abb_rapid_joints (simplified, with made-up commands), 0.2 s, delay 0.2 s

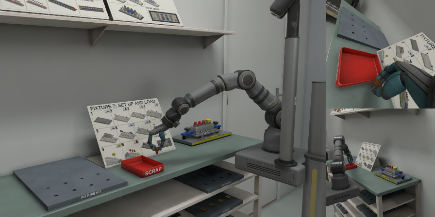R joints -61 39 1 77 -27 32 41, 361 504 85, 0 -1 -100, 77 63 0, 16, tips 13 25 104, 17 53 105, 3 53 105. Torso joints 535. Base. Camera -618 1314 463, 75 -65 -16, -66 -75 -1
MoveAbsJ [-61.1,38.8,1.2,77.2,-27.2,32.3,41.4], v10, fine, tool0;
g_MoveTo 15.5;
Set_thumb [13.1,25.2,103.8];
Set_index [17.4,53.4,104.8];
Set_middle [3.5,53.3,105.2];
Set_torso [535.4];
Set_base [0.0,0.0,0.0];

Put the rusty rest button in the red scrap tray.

MoveAbsJ [-52.4,53.7,18.8,55.9,-21.9,36.1,9.6], v500, fine, tool0;
g_MoveTo 0.6;
Set_thumb [13.9,39.3,99.7];
Set_index [17.5,44.4,101.8];
Set_middle [3.4,47.3,103.2];
